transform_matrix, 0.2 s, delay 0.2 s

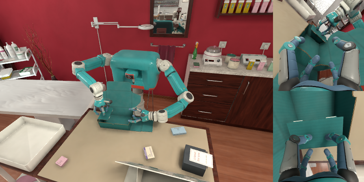R 502 -106 103, 1 3 -100, 75 -67 -1, 50, tips 0 -31 123, 32 0 123, 0 32 123, -32 0 123. L 485 130 118, 5 -98 -18, 1 -18 98, 45, tips 0 54 123, 54 0 123, 0 -5 109, -54 0 123. Base. Camera 1163 422 817, -78 -29 -56, -32 95 -4
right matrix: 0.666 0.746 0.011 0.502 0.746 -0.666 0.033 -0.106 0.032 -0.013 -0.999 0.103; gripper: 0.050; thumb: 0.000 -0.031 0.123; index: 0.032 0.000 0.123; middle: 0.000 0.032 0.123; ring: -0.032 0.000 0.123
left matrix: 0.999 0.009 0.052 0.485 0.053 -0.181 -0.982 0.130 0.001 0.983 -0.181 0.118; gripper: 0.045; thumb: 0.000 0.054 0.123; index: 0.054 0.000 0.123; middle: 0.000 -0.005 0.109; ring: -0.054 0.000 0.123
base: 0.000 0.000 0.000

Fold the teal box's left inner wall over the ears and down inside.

right matrix: 0.666 0.746 0.009 0.502 0.745 -0.666 0.030 -0.106 0.029 -0.013 -0.999 0.102; thumb: 0.000 -0.032 0.123; ring: -0.031 0.000 0.123
left matrix: 0.993 0.022 0.118 0.473 0.120 -0.198 -0.973 0.117 0.002 0.980 -0.199 0.115; gripper: 0.030; index: 0.053 0.000 0.123; middle: 0.000 0.011 0.091
base: 0.000 0.000 0.001
